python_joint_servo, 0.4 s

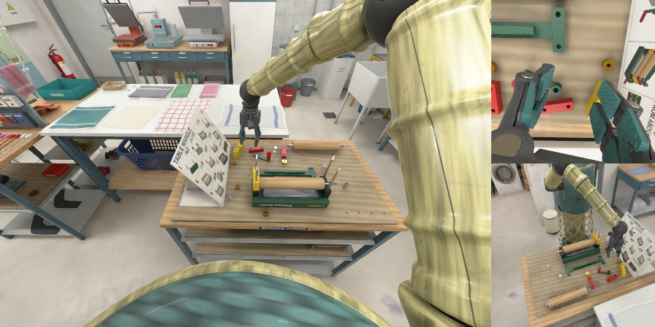R joints 128 -5 34 84 -30 -52 51, 789 111 172, -1 0 -100, 11 99 0, 56. Torso joints 663. Base. Camera 130 14 684, 69 12 -71, 17 -98 0
arm.servo_j([2.230, -0.085, 0.588, 1.460, -0.520, -0.916, 0.897])
arm.gripper.move(0.056)
torso.move(0.663)
base.move(0.000, 0.000, 0.000)

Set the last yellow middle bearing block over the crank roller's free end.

arm.servo_j([2.088, -0.210, 0.564, 1.170, -0.464, -1.004, 0.948])
